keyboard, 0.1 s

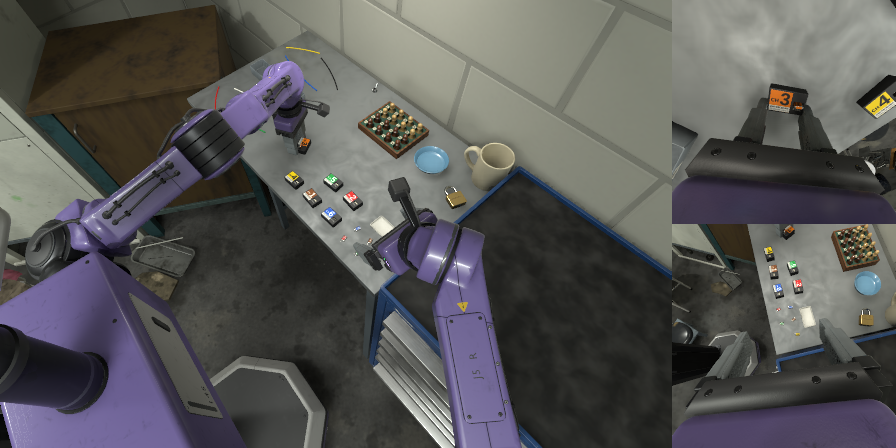R 56 597 317, -30 77 57, 81 -12 58, 94. L -147 810 717, 1 100 0, -35 0 -94, 44. Camera 824, -4 87 49, 100 5 0

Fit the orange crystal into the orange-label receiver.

L> z14
